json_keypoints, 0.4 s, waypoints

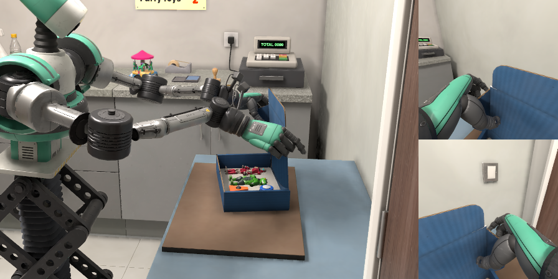R 709 -115 191, 63 34 -70, 66 -71 24, 44, tips 15 6 124, 15 87 125, 6 43 74, -10 40 66, -22 39 60. L 677 165 192, 68 -19 -70, -48 -84 -24, 43, tips 16 -7 124, 15 -87 126, 5 -43 74, -10 -40 66, -22 -39 60. Camera 561 -1397 654, -5 95 -32, 100 5 0
{"right": {"points": [634.1, -155.5, 275.2, 688.4, -92.3, 183.2, 730.4, -137.6, 198.8], "thumb": [14.8, 6.2, 124.3], "index": [15.4, 87.0, 125.4], "middle": [5.9, 42.8, 74.1], "ring": [-9.8, 39.7, 66.4], "little": [-21.5, 38.6, 59.8]}, "left": {"points": [595.0, 188.2, 276.0, 661.9, 138.6, 183.9, 692.5, 192.1, 199.2], "thumb": [15.5, -6.6, 124.4], "index": [15.1, -87.0, 125.5], "middle": [5.2, -43.1, 74.1], "ring": [-10.2, -39.7, 66.4], "little": [-21.7, -39.0, 59.9]}}

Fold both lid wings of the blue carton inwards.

{"right": {"points": [635.3, -185.7, 294.9, 678.2, -120.4, 198.2, 727.1, -158.3, 215.8], "thumb": [15.4, 6.0, 124.5], "index": [15.5, 87.2, 125.4], "middle": [6.3, 43.6, 74.3], "ring": [-9.8, 39.7, 66.5], "little": [-21.0, 39.4, 59.0]}, "left": {"points": [588.4, 219.1, 293.8, 644.6, 165.4, 197.1, 683.3, 212.0, 214.1], "thumb": [16.1, -6.6, 124.4], "index": [15.1, -87.1, 125.5], "middle": [6.5, -43.7, 74.1], "ring": [-10.3, -39.7, 66.6], "little": [-21.4, -39.0, 59.9]}}
